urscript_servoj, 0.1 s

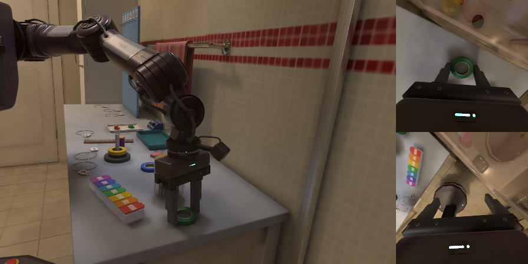R joints -18 144 38 116 -67 47 154, 418 -218 244, 0 0 -100, 0 -100 0, 110. L joints 96 -9 -129 35 -63 33 115, 657 17 15, 9 -5 -99, -46 -89 0, 54. Torso joints 591. Base. Camera 791 -436 316, -24 93 -26, 96 27 8
servoj([-0.3220, 2.5218, 0.6663, 2.0305, -1.1765, 0.8194, 2.6910]) # right
rq_move(0) # right
servoj([1.6821, -0.1656, -2.2442, 0.6103, -1.1035, 0.5785, 2.0127]) # left
rq_move(129) # left
set_torso([0.591])
set_base([0.000, 0.000, 0.0000])

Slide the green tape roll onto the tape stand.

servoj([-0.3212, 2.5212, 0.6665, 2.0316, -1.1767, 0.8193, 2.6916]) # right
servoj([1.7286, -0.1524, -2.2217, 0.6376, -1.1404, 0.5867, 2.0028]) # left
rq_move(150) # left
